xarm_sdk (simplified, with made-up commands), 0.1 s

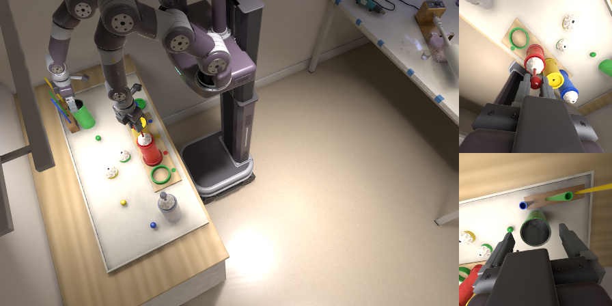R 592 -198 985, 16 0 -99, -2 -100 0, 94. L 379 146 1102, 0 0 -100, 53 -85 0, 23. Base. Camera 362 883 2101, -22 -42 -88, -89 46 0
right.set_servo_cartesian([592.2, -198.2, 985.3, 180.0, -9.4, -0.9])
right.set_gripper_position(850)
left.set_servo_cartesian([379.1, 146.1, 1101.8, -180.0, 0.3, 31.9])
left.set_gripper_position(210)
base.move(0.0, 0.0, 0.0)

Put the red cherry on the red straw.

right.set_servo_cartesian([592.0, -198.8, 978.3, 180.0, -9.3, -0.9])
left.set_servo_cartesian([376.7, 145.6, 1097.0, -180.0, 0.3, 31.9])
left.set_gripper_position(157)
